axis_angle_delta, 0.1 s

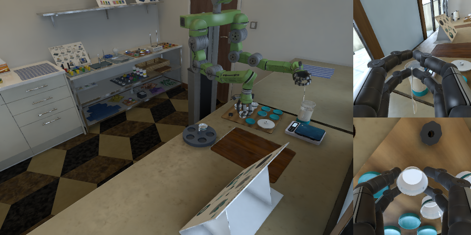R 576 -175 36, 0 0 -100, -94 34 0, 36, tips 19 -25 147, 18 27 147, -18 26 147, -18 -26 147. L 710 184 217, 72 -69 0, -67 -70 -26, 0, tips 18 7 146, 18 -6 146, -18 -7 146, -18 8 147. Base. Camera 1383 -1098 759, -75 39 -54, 49 87 -5

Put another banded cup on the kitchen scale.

right position: 0.0 0.0 0.0; gripper: 1.8; thumb: 0.0 0.7 -0.2; index: 0.0 -1.1 -0.3; middle: 0.0 -1.1 -0.3; ring: 0.0 1.1 -0.3
left position: 0.0 0.0 0.0; thumb: 0.0 -0.1 -0.1; index: 0.0 0.3 -0.1; middle: 0.0 0.4 -0.2; ring: 0.0 -0.4 -0.2
